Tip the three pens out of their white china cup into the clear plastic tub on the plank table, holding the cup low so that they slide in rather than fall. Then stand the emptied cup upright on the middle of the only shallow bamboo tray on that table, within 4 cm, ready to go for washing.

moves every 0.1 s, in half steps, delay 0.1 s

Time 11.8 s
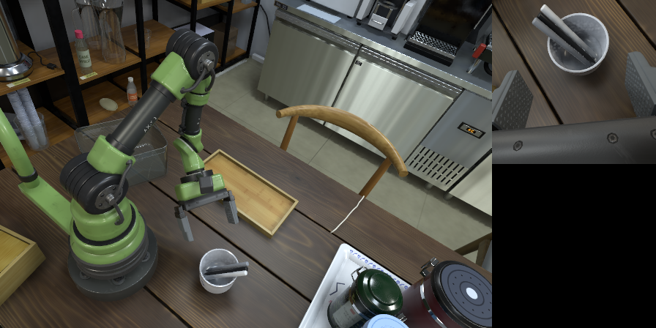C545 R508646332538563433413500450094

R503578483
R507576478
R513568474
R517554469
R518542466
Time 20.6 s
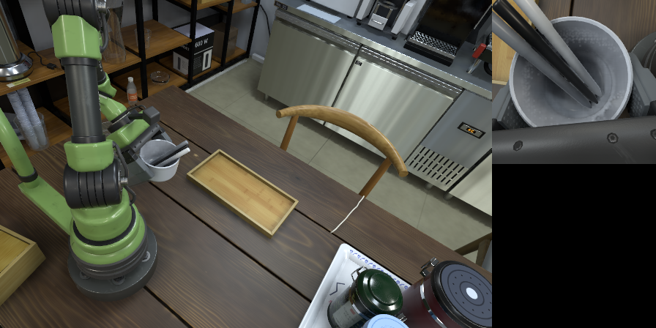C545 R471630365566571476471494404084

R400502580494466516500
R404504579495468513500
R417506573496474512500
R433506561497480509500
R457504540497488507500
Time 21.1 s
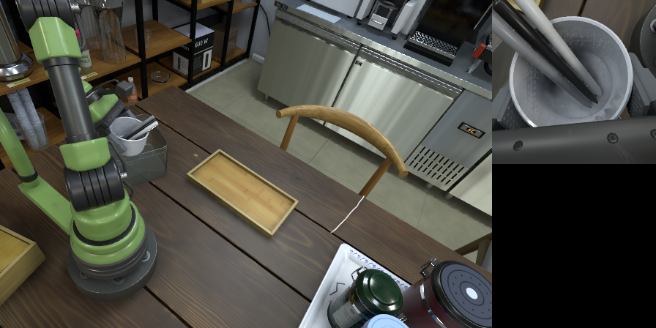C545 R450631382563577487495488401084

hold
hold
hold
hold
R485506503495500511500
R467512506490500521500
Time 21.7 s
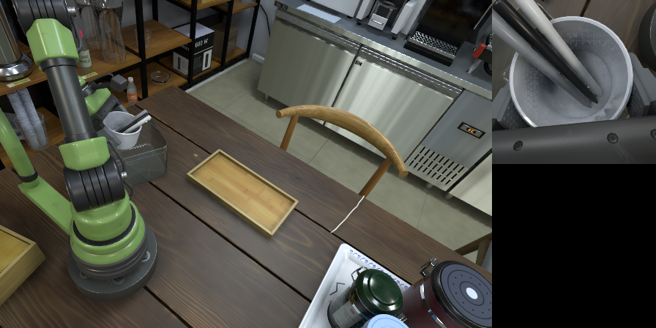C545 R448631384561578488497487401084

R454522508484500533500
R450528508480500538500
R453532506478500542500
R459532504478500542500
R470530502478500542500
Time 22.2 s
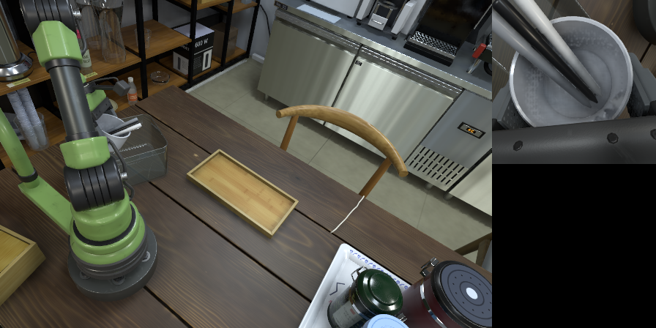C545 R438638385535590474503471404084

R477528502479500544500
R487524499479500544500
R496522501481500543500
R501520502480500541500
R502520503480500541500
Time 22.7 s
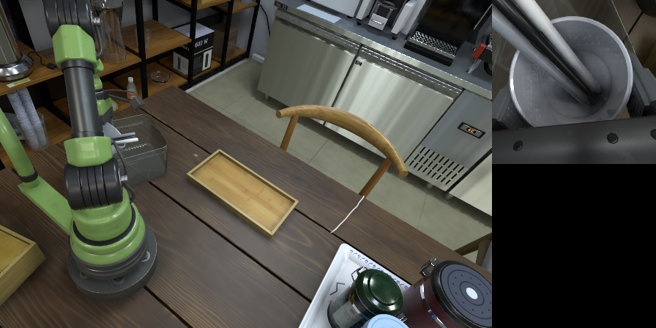C545 R436643385505591459515459410084

R504518502480500538500
R505514504482500534500
R507510503485500530500
R507504503486500529500
R507498503487500526500
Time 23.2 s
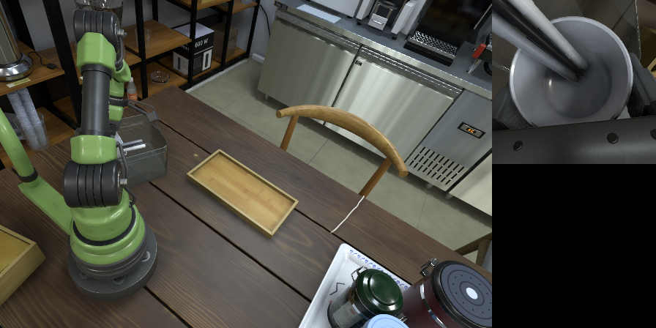C545 R437646386485584448525453415084

R507494503487500524500
R507490503487500524500
R507488503489500522500
R506482505489500522500
R505480504489500522500
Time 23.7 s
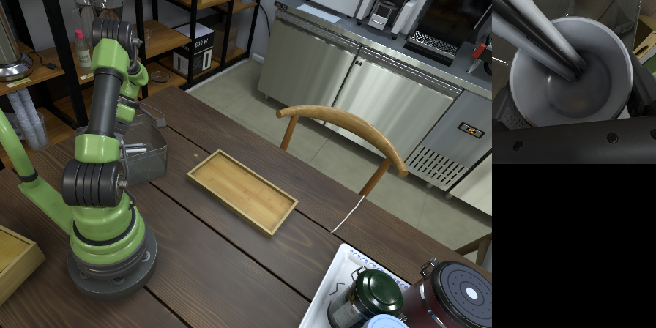C545 R438644386470575441534450420084

R508474504489500522500
R508472504489500522500
R508466504487500524500
R508460504487500524500
R508454504486500525500
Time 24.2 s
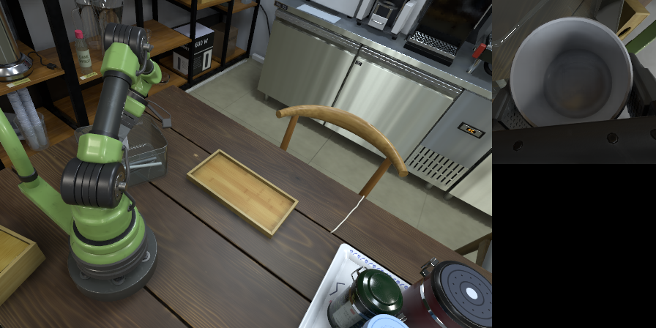C545 R440637387458563435543450424084

R508454504487500524500
R504468502491500516500
R503484500496500508500
hold
hold
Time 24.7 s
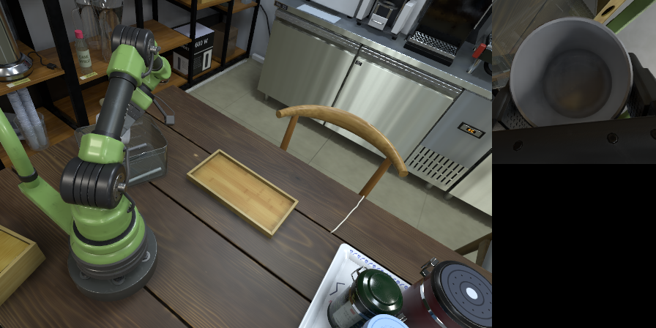C545 R441631388452554431548451427084

R500500500
hold
hold
hold
R516494499506498491500
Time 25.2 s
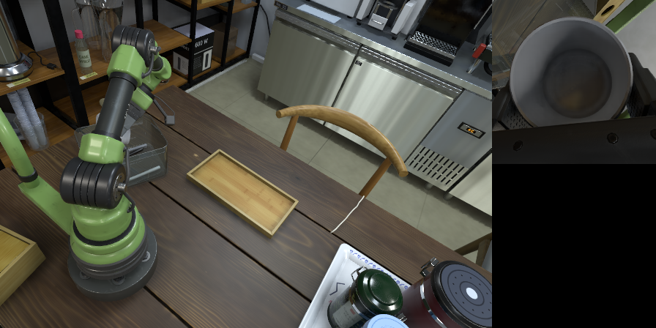C545 R441631388452554431548451427084

R538488498511496478500
R571486497522494458500
R597488496530492442500
R622492493537490435500
R639496493538490432500
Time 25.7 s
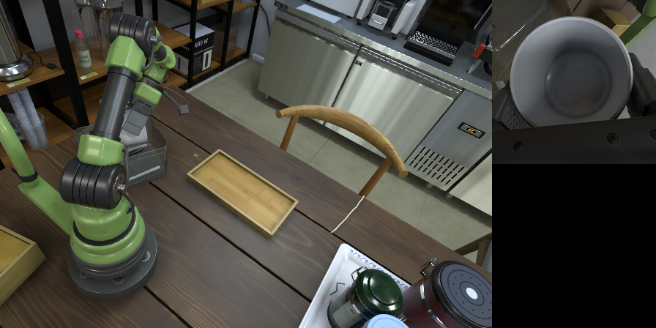C545 R456629387475577441536451421084

R649502494539490434500
R652506494539490434500
R652514494540490435500
R650518495540490435500
R641524496540490438500
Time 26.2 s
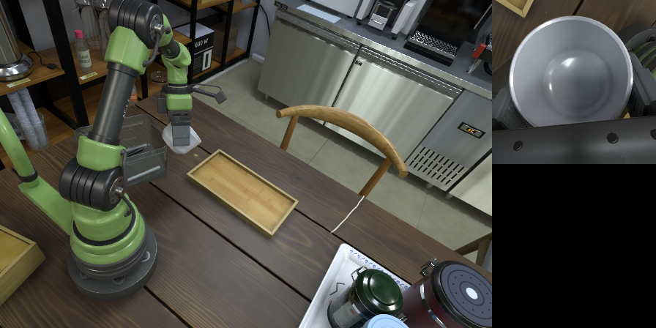C545 R492632385525592470519465408084

R628526498538490442500
R604528498534490452500
R582528499530492459500
R565526499526494464500
R556526500524494468500
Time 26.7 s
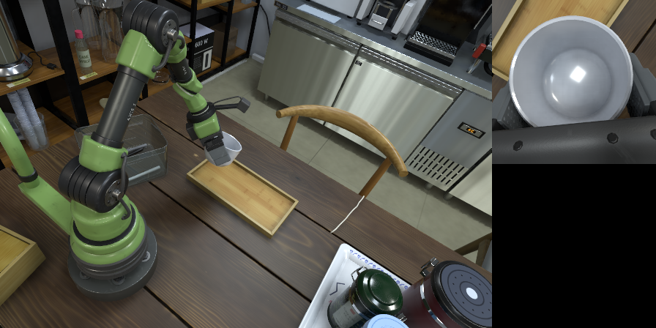C545 R513638385556582493515482403084

R549526500523494470500
R546528502524494471500
R547536501524494471500
R549546500524494471500
R549564500520496476500
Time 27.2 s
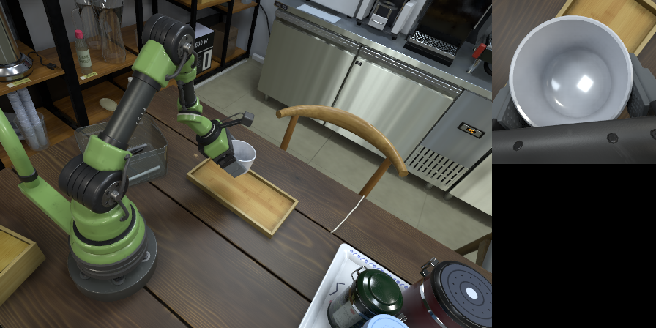C545 R524645385573568509517495402084

R544578501516498484500
R533580499510498490500
R520572498
R510558498
R504544499
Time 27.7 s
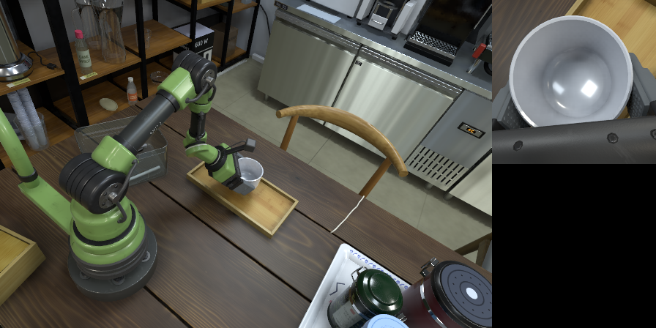C545 R530661385577563514518500402084

R503532500
R500522500
R500512500
hold
hold
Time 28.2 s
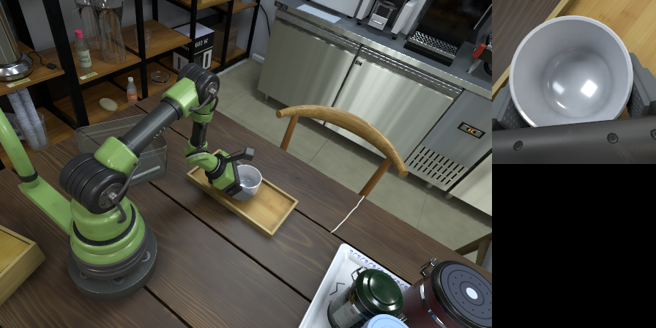C545 R530664385577563514518500402084

R500502500500500500514
hold
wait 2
R497496500
R486486498
R472472495
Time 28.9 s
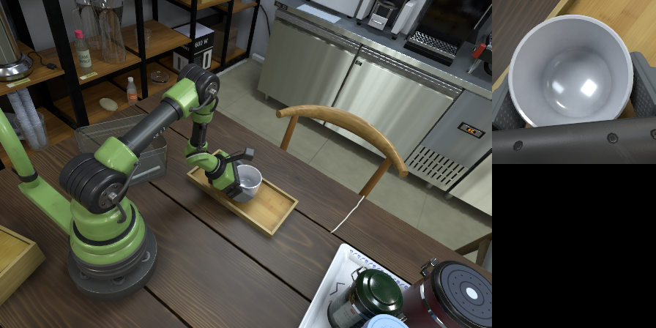C545 R529664385577563514518500402094

R461448493
R455428492
R458412493
R467406494
R478416496
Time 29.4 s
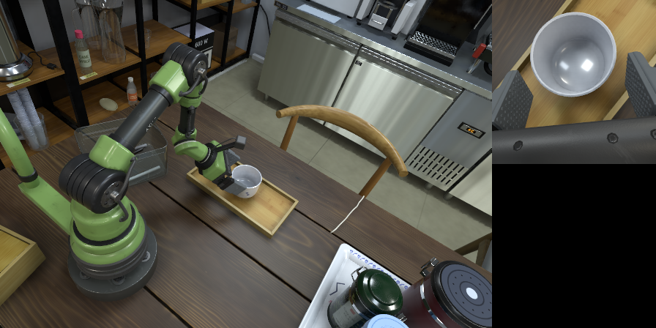C545 R521651383577563514518500402094

R486432498
R494460499
R497482500
hold
hold
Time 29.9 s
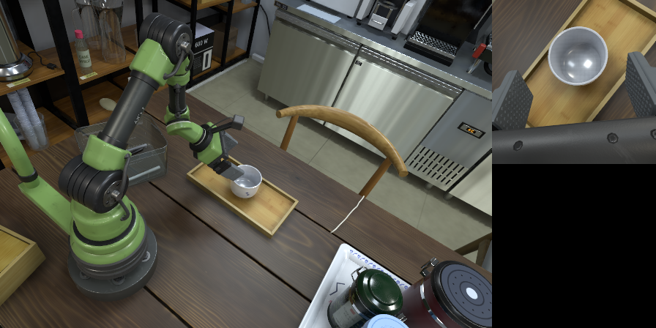C545 R519640383577563514518500402094

hold
hold
hold
hold
hold
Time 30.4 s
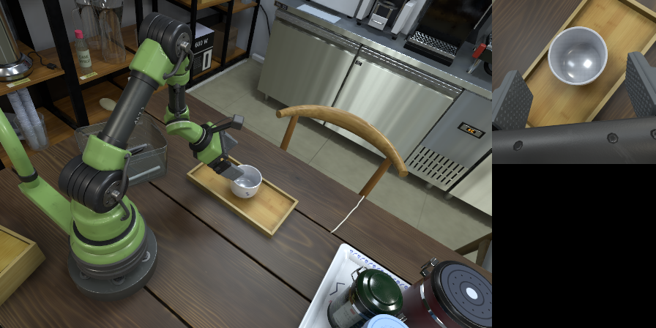C545 R519640383577563514518500402094

hold
hold
hold
hold
hold
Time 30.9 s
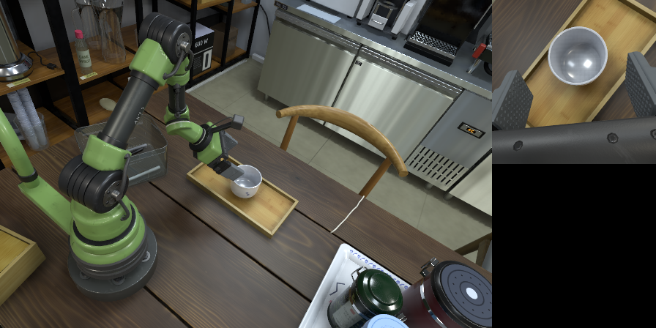C545 R519640383577563514518500402094

done
